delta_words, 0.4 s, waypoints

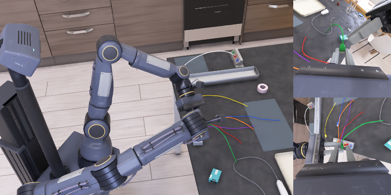R 138 1038 902, 21 75 63, 29 56 -77, 22. L 131 1076 938, 29 56 -77, -79 -31 -53, 18. Camera 1204, -5 69 72, 100 7 0

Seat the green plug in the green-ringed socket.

R right 3 down 8 away 7 tipaway 0 L right 0 close 18
